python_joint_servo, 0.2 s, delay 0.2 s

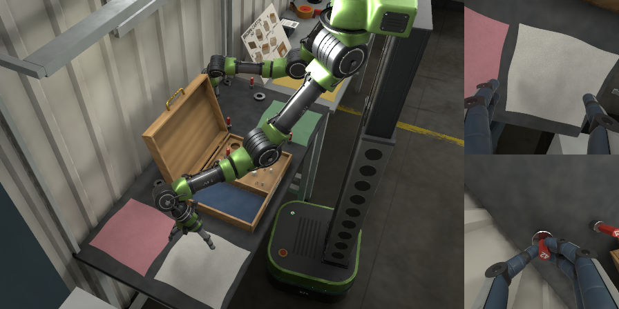R joints -9 19 71 -32 -64 -125, 634 -181 102, 0 0 -100, -79 61 0, 5, tips 0 -11 145, 12 13 146, -12 10 146. L joints 41 32 51 -27 -113 -45, 442 594 105, 0 0 -100, -100 0 0, 126, tips 0 75 145, 12 -74 147, -12 -74 147. Torso joints 812. Base. Camera 84 1294 1357, 20 -66 -73, -96 -29 0
right.servo_j([-0.164, 0.332, 1.243, -0.553, -1.120, -2.187])
right.gripper.move(0.005)
right.move_thumb(0.000, -0.011, 0.145)
right.move_index(0.012, 0.013, 0.146)
right.move_middle(-0.012, 0.010, 0.146)
left.servo_j([0.714, 0.567, 0.886, -0.474, -1.974, -0.784])
left.gripper.move(0.126)
left.move_thumb(0.000, 0.075, 0.145)
left.move_index(0.012, -0.074, 0.147)
left.move_middle(-0.012, -0.074, 0.147)
torso.move(0.812)
base.move(0.000, 0.000, 0.000)

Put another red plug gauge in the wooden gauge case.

right.servo_j([-0.194, 0.232, 1.520, -0.536, -1.289, -2.250])
right.gripper.move(0.000)
right.move_thumb(0.000, 0.003, 0.138)
right.move_index(0.012, 0.001, 0.141)
right.move_middle(-0.012, 0.000, 0.142)
left.servo_j([0.714, 0.565, 0.889, -0.474, -1.974, -0.785])
